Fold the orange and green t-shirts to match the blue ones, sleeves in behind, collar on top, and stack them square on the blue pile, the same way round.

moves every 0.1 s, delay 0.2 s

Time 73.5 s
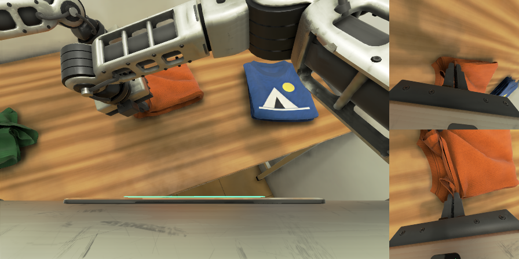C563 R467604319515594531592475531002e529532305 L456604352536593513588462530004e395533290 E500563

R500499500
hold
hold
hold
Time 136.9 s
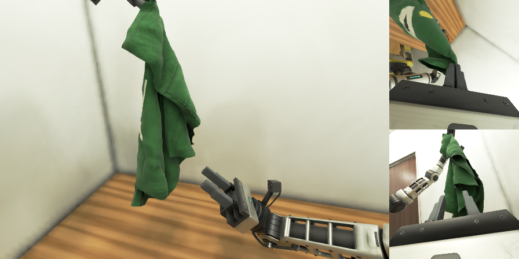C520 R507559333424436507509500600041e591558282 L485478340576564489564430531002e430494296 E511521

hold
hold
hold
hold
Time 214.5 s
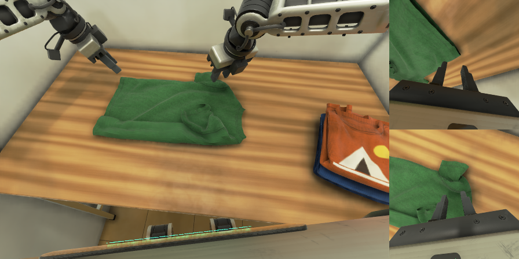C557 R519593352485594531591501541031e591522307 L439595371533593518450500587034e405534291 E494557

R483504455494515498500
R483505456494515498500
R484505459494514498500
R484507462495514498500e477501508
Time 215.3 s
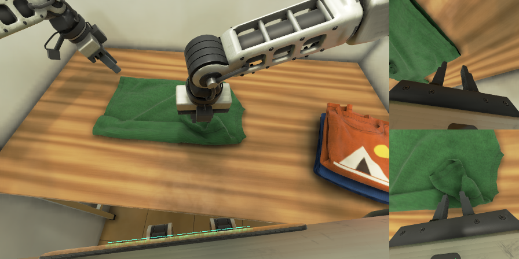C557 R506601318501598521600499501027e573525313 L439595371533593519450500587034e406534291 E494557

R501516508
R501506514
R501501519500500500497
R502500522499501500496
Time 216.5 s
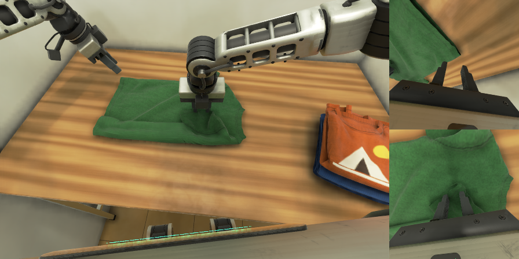C557 R508608341502598520600498498026e573530313 L439595371533593518450500587034e405534291 E494557

R503496522
R503493519
R502494512
hold
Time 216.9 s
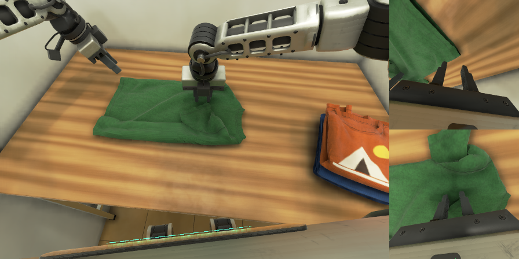C557 R509607350502598520600498498026e572530314 L439595371533593518450500587034e405534291 E494557

hold
hold
R502494504502496501500
R504488510504491501503
R507484515505487501500
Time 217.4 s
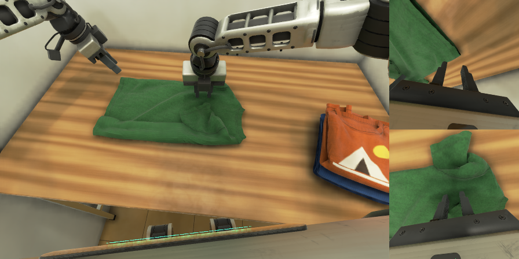C557 R509606351502598521600498499026e572530314 L439595371533593518450500587034e405534291 E494557

R508484517505485502503e514490498
R510487521505484502500e515492496
R512491523506483502500e514496496
R513494526506482502500
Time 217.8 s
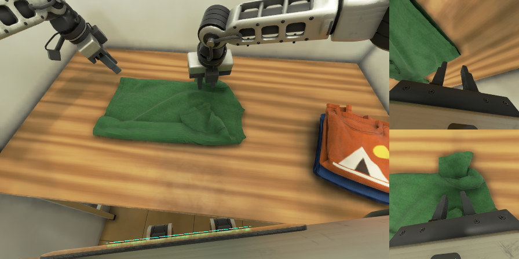C557 R512600358495596527598500518030e578526312 L439596371533593518450500587034e406534291 E494557

R514496527506482503504
R515498527505483503500
R515499526505484502500
R513499523504486502500
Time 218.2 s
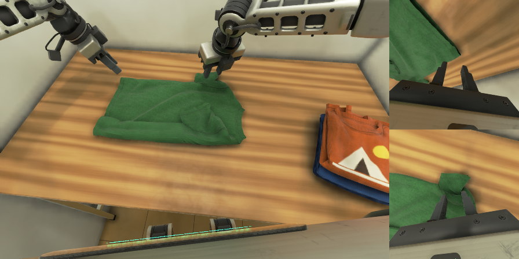C557 R518597369483593533590501544034e584527310 L439596371533593518450500587034e406534291 E494557

R511499519503489501500
R507500512502494501500
hold
hold
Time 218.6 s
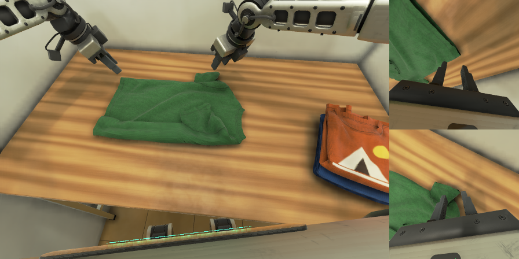C557 R524597378475591534580500559034e586530309 L439596371533593518450500587034e405534291 E494557

hold
R499502501 L501503501
R498504502 L502506502499500500500
R497507502499499501500 L502509503498500499500
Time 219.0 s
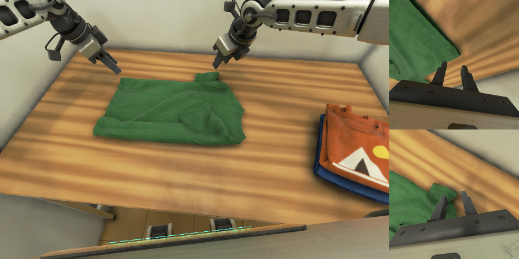C557 R524597379474591534580500560034e586530309 L439596371533593519450500587034e406534292 E494557

R498508503499500502500 L502509504
R498509503499500502500 L501510504498500499500
R497510502498500502500 L501511504498500499500
R497510502498500502500 L501513504498500499500
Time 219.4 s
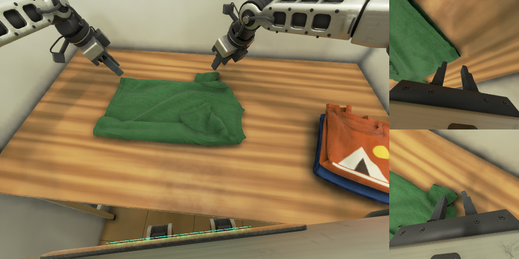C557 R523600380473590533580502560034e584533310 L440599373534593517450503587034e410537294 E494557

R499511502499500502500 L501513503498500499500
R500511501 L501512501
R500511500499500501500 L500512500499500499500
R499511500 L500511500
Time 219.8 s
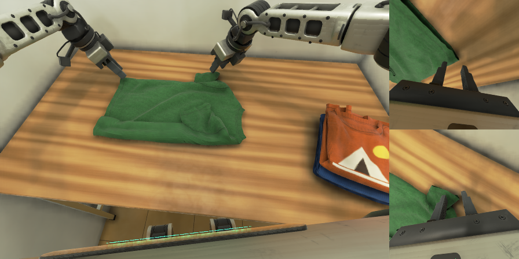C557 R522605381470590531580506560034e583536310 L440605374535593513450506587034e416540296 E494557

R500511500 L500510500
R500509500 L500509500
R500507500 L500507500
R500504500 L500504500
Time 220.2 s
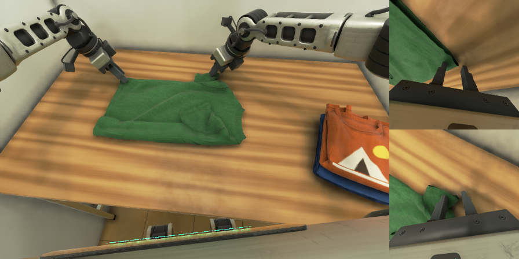C557 R522609381469590530580507560034e581539310 L440609374536592513451507587034e418542297 E494557

R500503500500500500497 L500501500500500500497
R499503499 L501501499
R498502498500500499495 L501501498500500500496
R498502498 L501500497
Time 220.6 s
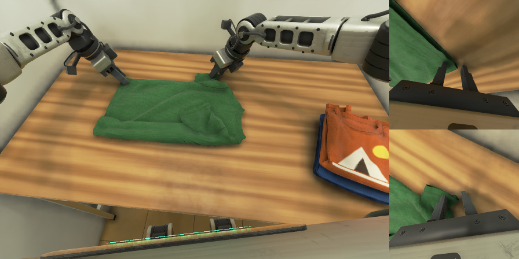C557 R522610381469590530580507560031e581539310 L440611374536592513451507587031e418543297 E494557

R498503498500500500493 L501500497500500501495
R498503498 L502500498
R499503498500500500497 L501501499500500500493
R498503497 L501501498
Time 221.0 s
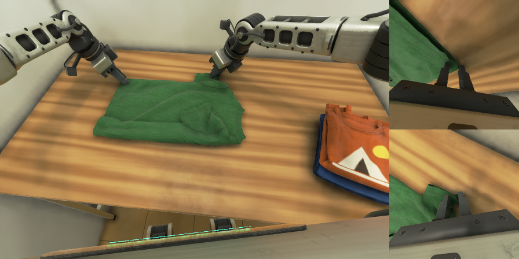C557 R521610380469590530580507560020e581539310 L441611373535593513451507587022e416543296 E494557

R498503497499500499494 L501501498500500500496
R497503497 L501500497
R498503498499500499496 L501501498500500500495
R498503497 L502501498
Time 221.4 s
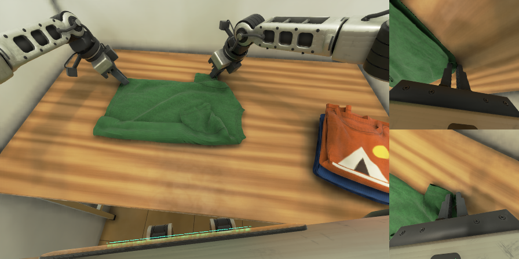C557 R520610380469590530580507560011e581539310 L442611372536593513451507587011e414542295 E494557

R498503497500500500503 L501501498500500500504
R499503498 L501501499
hold
R500503499499500499497 L500501500499500500497
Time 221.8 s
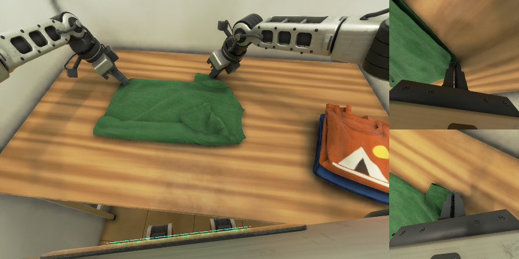C557 R519610379469590531580507560006e581538310 L442611371536593513451506587007e413542294 E494557

hold
hold
hold
hold
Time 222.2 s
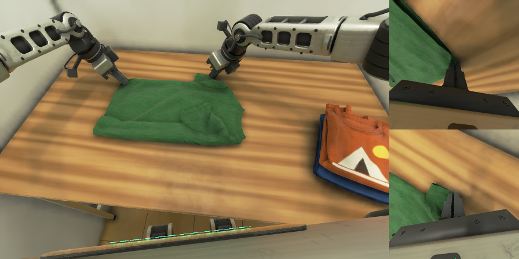C557 R519610379470590530580507560003e581538311 L442611371536593513451507587004e413542295 E494557

R501503499500500500490 L500501501500500500490
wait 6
R501498501500498498500 L500498500501501501500
R501492502501495496500 L501496500502502502500
R500487503502493495500 L501494500502502503500
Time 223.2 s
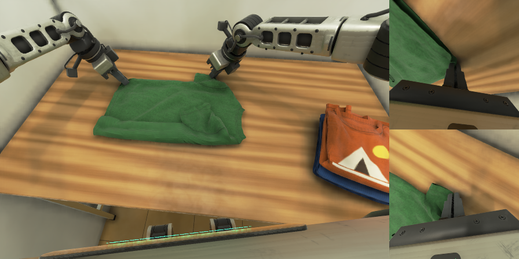C557 R519610379469590531579507560002e581538310 L442611371535593513451507587003e413542294 E494557

R499484503503492494500 L500493499502503504500
R500481502503492494500 L499493498503504504500
R500481500503491493500 L499493498503504504500
R500479499503490493500 L500492498502505505500
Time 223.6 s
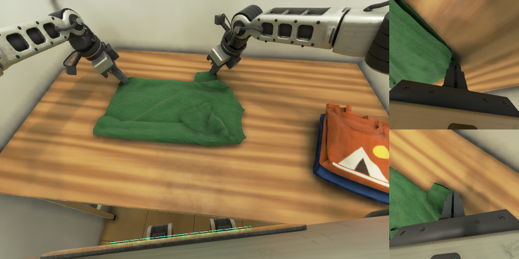C557 R519604380473591531573498568002e580534311 L442608371531594515454501589003e410540293 E494557

R499478496501489493500 L500491497501506505500
R499477490500488493500 L500491495501507506500
R498476484500487493500 L499492492500508506500
R499478480500487492500 L499492490500509506500
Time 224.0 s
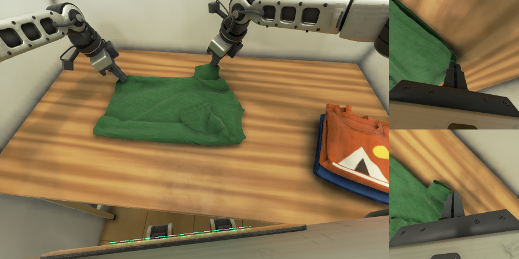C557 R519595378478593529561489579002e580528312 L442604369526595515461496592003e408536293 E494557

R499481477500487492500e506480497 L499492490500509507500
R498484472499487493500 L499494489500510508500
R498486468497486493500 L499495488500512508500
R497489465497486493500 L499496486499512509500
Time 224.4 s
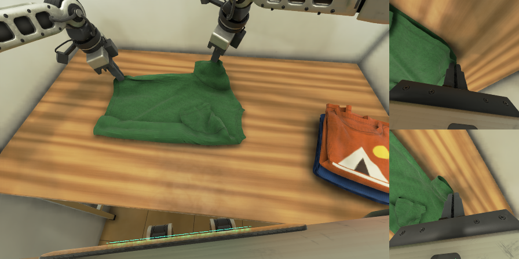C557 R518586369483595526543483589002e583520310 L442601365518598513474492596003e406533292 E494557

R497491462497486493500 L499496486499512510500
R497496461497486494500 L499498486499512509500
R497501463496486495500 L498500486499512509500
R497507464496486495500 L499503487500511509500
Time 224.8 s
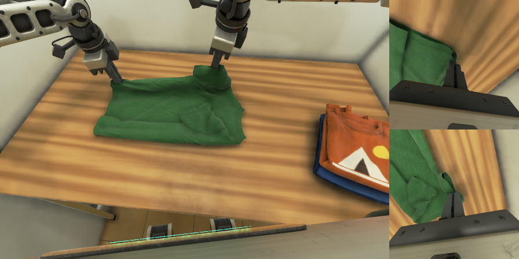C557 R517581354489597520522483596002e586516309 L441599359506599510493491599003e405529291 E494557

R497512465496487495500 L499505486500511508500
R497515468496487496500 L499505487500510508500
R497516472495488497500 L499505489499509508500
R498517477495489498500 L499506491498509507500
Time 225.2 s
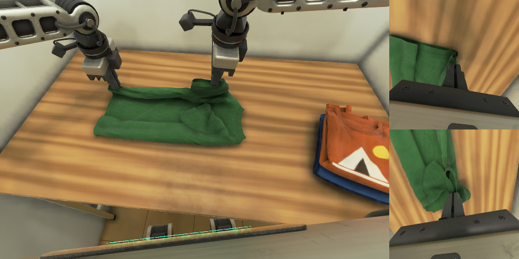C557 R516585338493599512501488599002e587517308 L441601353495599509511491599003e404528291 E494557

R498519480494490500500 L499507492497509507500
R498519484494491501500 L500508493497509507500
R499520487495492501500e499509501 L500508494497508506500
R500520490496492500500e499507501 L499507495497507506500
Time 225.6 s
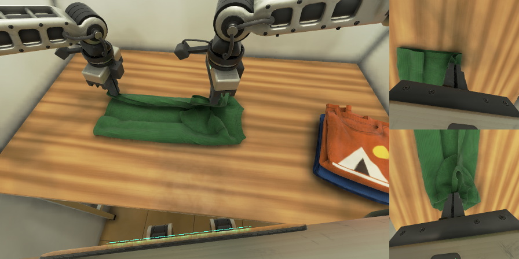C557 R515592328493600503484496599002e586521309 L440603350485599508525496597003e405528292 E494557

R499517491496493500500 L500506496498505505500
R500510495 L500503498499503503500
hold
hold
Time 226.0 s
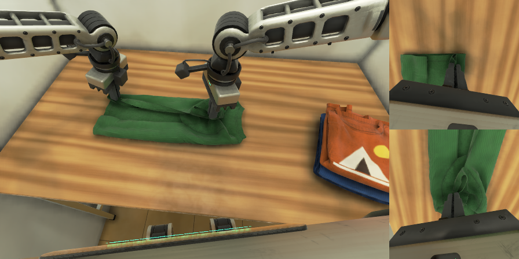C557 R514599324493600496474502597002e585524310 L440605348478597506534502594003e407528293 E494557

hold
R498501498 L500501501
R496501496499501500500 L501502502
R495502495498501501500 L501502502
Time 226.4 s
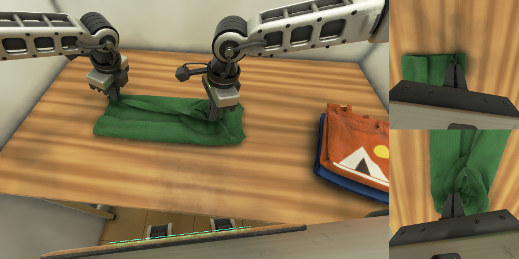C557 R514600324492600496474502597002e585524310 L440606348478597506534502594003e407528293 E494557

R495503495498502501500 L500502503
R495504494 L500502503
R495504495499502500500 L501503503
R497505496498502500500 L501503503500499500500
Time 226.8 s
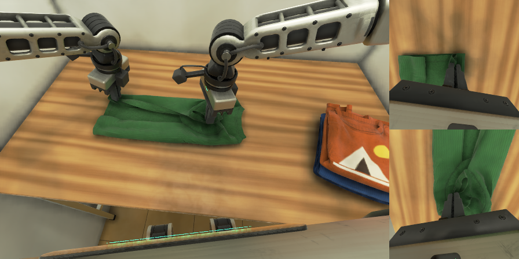C557 R512601321491599494477503597002e584525310 L440607349478597506534502594003e408529294 E494557

R498505497498502500500 L501502503
R499505498498502500500 L500502503
R499505499 L500502502
R499503499499501500500
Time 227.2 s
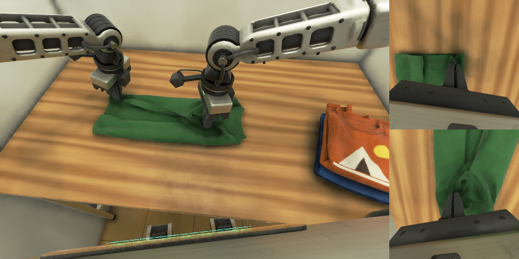C557 R511603320491599492480506598002e583526311 L440608350478597506533502594003e410529294 E494557

R500501500
hold
hold
R499500498500500500512 L499500496500500500512
R499499496500500500528 L499500493500500500527
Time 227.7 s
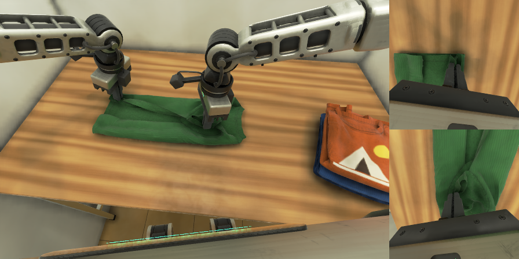C557 R511604320491599491481507598002e583527311 L441608350478597506533502594003e410530295 E494557

R499499495 L499500491
R499499495 L499500491
R499499496 L500499492
R499497497 L500497493
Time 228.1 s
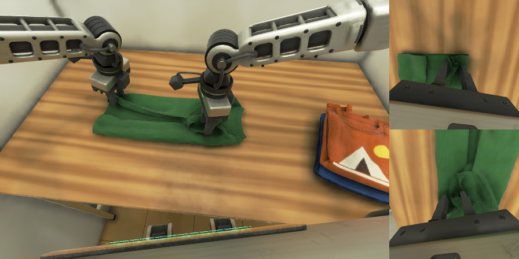C557 R510604318491599491481507598030e583527311 L440608347478597506533502594030e407529293 E494557

R499494496 L499493492e495492497
R499490494 L499489490
R499485493 L499485488
R499481493 L499482488
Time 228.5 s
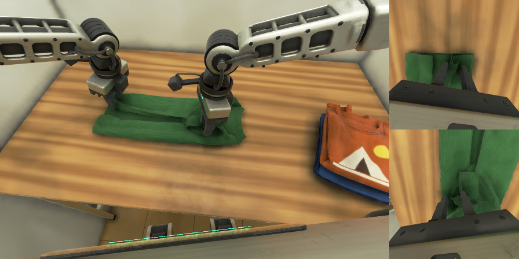C557 R510603316491599492481507598030e583526311 L440607344478597506533502594030e405527291 E494557

R499478495 L499478491
R499479498 L499479493
R499486502501504500500 L500486496500502500500
R500492508503509500500 L500493499499505501500
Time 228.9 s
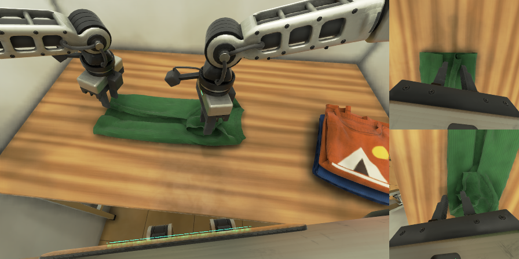C557 R509594314491599492481506598030e584522310 L439598339478597506533502594030e401523289 E494557

R501495512505513500500 L500496500498507501500
R501496515506516500500 L501496500498507501503
R500495516506517500500 L501496500498508502500
R500494517506518500500 L501496500498509502500
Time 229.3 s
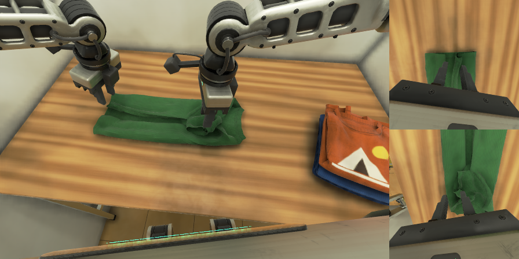C557 R509591318490600498496501600030e585519310 L439595338477597506540504592030e401521288 E494557

R500495517506517500500 L500496500498509502500
R501495515506516500497 L500496500499508501500
R501496513505514500500 L500497500499507501500
R501496510504511500500 L500497500499505501500
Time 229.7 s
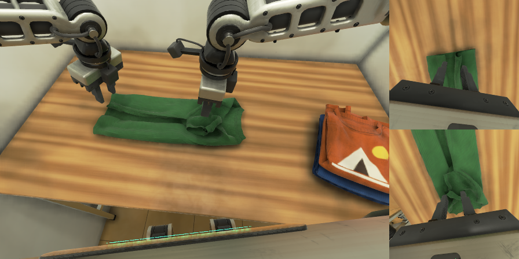C557 R510589325491599510522492597030e584517310 L440593338475597506551507586033e401520289 E494557

R500498506503506500500 L501498500499503501500
R500499502501502500500
hold
R500500500
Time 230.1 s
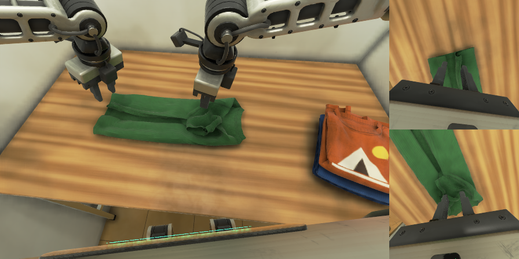C557 R510587329493598516535487593027e583517310 L440592338475597507557509582033e402520289 E494557

hold
hold
R501501504500504501500 L499501503500501500500
R501501508500509501500 L499502507501502500496
R501501510499512501500e496499501 L500504510501503500500
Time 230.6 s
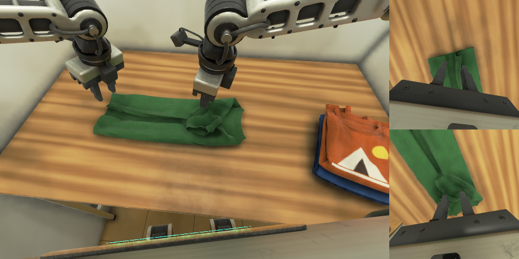C557 R510587329493598516537488592027e584517310 L440592339475597507557509582033e402520289 E494557

R501502510499513501500e496498501 L500505510501504501493
R502503511500515501500 L499505511501504501500
R502504512500516501500 L499505512501504501497
R502506512499517501500 L498507511502505500500
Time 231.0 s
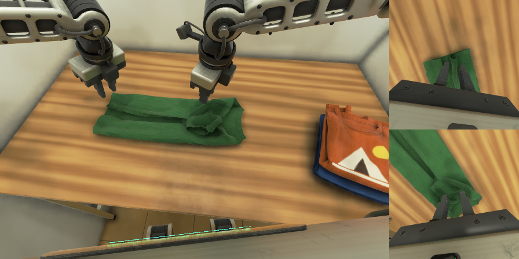C557 R511588334494599516554489583027e582516310 L440594343474596510561508579025e403521290 E494557

R501507511499518501503 L498509510502505500495
R501508509499519501500 L498509510501505501500
R502510509499519502500 L498509510501505501500
R502511508499519502500 L498510509502504501500
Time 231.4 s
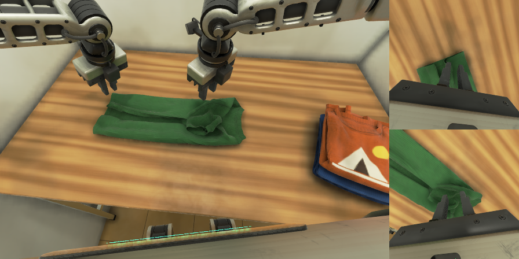C557 R511591338497599516575492566030e580519311 L439597348474596513567508574017e405523291 E494557

R501512506499518501500 L498511507501503500497
R501512504500518501500 L497511506501503500500
R501513503500517501500 L497511505
R501516502499515501500 L498512504501502501500e503503502
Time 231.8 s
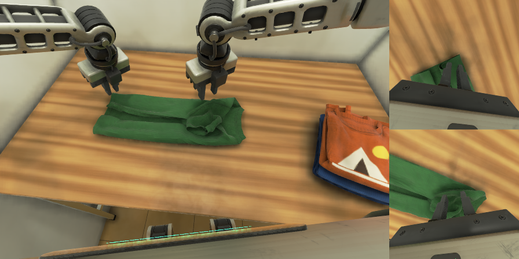C557 R512596341499599515590494542030e579522312 L438602351475595516571507571014e406526292 E494557

R501519501499514501500 L498512504
R501520501500512501500 L498510503500501500500
R500517499500510501500 L498508501500501500497
R499511492 L498505496
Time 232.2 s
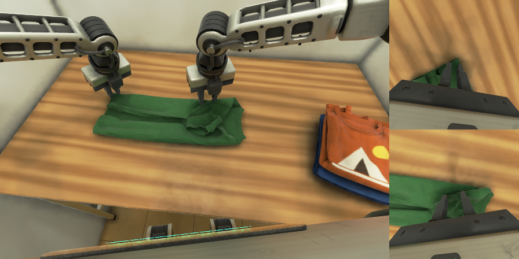C557 R512604342501599514597496522030e577526313 L437607353474595517572507569014e407527293 E494557

R499505485500502500500e501498500 L499503491
R499502482 L499501489
R498501481 L499500489
R498500481 L498500488
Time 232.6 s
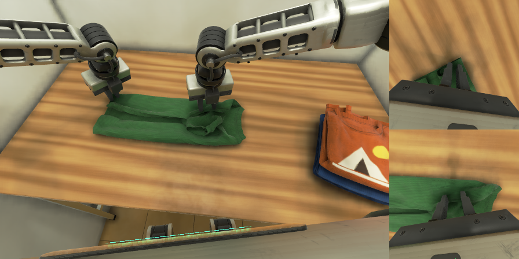C557 R512607337501599514598496517030e577527313 L436608350474595518572507569011e405528292 E494557

R499500481 L499500488
R499500481 L499500489
R498501481 L499500489
R498501481 L499500489
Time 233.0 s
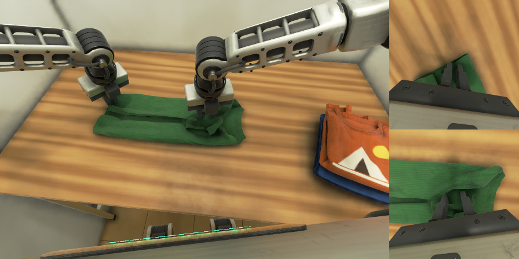C557 R511607328501599514598496517030e577527312 L436608345474595518572507569011e402527289 E494557

R498500481 L499499489
R499500481 L499499489
R499500481 L499498489
R498500481 L499497489
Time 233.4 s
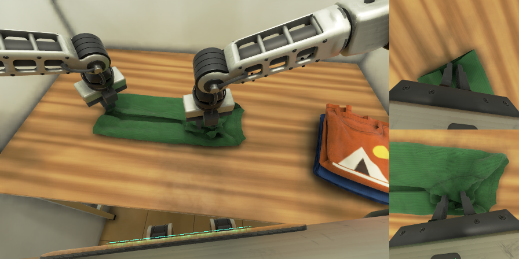C557 R510607320501599514598496517030e577527312 L435608340474595518572507569011e399527287 E494557

R498497482 L500495488500500500505e495494495
R497488486e497491501 L503490487e496491496
R496479491 L508483487500500500505
R493477497501501500500 L511481488500501500500
